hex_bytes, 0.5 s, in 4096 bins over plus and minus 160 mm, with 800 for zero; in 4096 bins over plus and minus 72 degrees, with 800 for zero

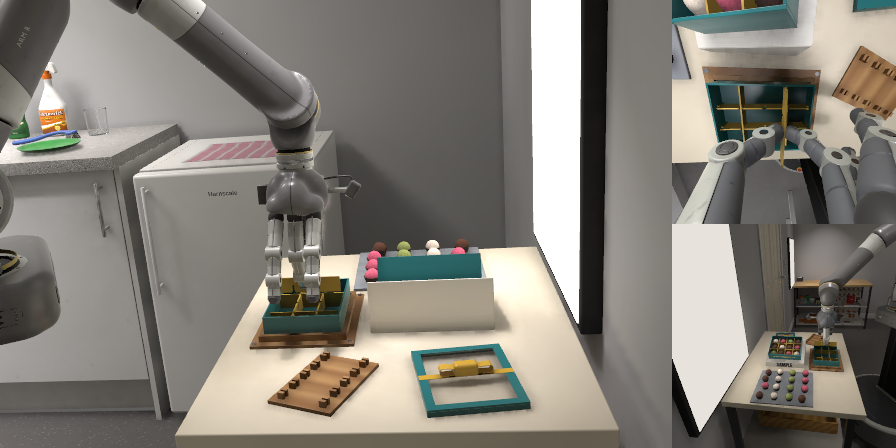R -88 416 1154, -1 100 -8, -13 -8 -99, 0, tips 0 -12 176, 30 95 176, 0 9 178, -30 95 176. Base. Camera 515, -2 28 96, 100 9 0

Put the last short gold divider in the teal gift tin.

7D36A08A47FF8067E4FFF800800800800800800800800800800800800800800800
